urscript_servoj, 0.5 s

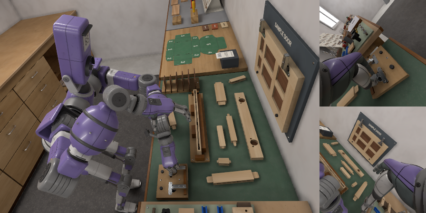R joints 152 65 -82 106 90 -77 25, 536 -249 367, 19 2 -98, 93 31 18, 96, tips 15 -12 123, 21 106 124, 4 106 125, -13 107 122. L joints 112 -8 -87 71 73 -56 -15, 505 -242 56, 24 8 -97, -1 100 8, 3, tips 16 -33 124, 16 -60 125, 6 -44 66, -10 -41 57. Torso joints 329. Base. Camera 641 -752 908, -18 72 -67, 98 8 -19
servoj([2.6455, 1.1364, -1.4303, 1.8455, 1.5640, -1.3380, 0.4400]) # right
rq_move(0) # right
set_thumb([0.015, -0.012, 0.123]) # right
set_index([0.021, 0.106, 0.124]) # right
set_middle([0.004, 0.106, 0.125]) # right
set_ring([-0.013, 0.107, 0.122]) # right
servoj([1.9632, -0.1337, -1.5208, 1.2324, 1.2713, -0.9772, -0.2557]) # left
rq_move(246) # left
set_thumb([0.016, -0.033, 0.124]) # left
set_index([0.016, -0.060, 0.125]) # left
set_middle([0.006, -0.044, 0.066]) # left
set_ring([-0.010, -0.041, 0.057]) # left
set_torso([0.329])
set_base([0.000, 0.000, 0.0000])

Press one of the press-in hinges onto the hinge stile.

servoj([2.6425, 1.1375, -1.4319, 1.8479, 1.5622, -1.3351, 0.4413]) # right
servoj([2.0868, 0.0595, -1.4780, 1.4601, 1.3807, -1.0689, -0.2387]) # left
rq_move(255) # left
set_thumb([0.019, -0.065, 0.109]) # left
set_index([0.022, -0.028, 0.109]) # left
set_middle([0.006, -0.045, 0.063]) # left
set_ring([-0.010, -0.043, 0.056]) # left
set_torso([0.331])
set_base([0.000, 0.000, -0.0003])
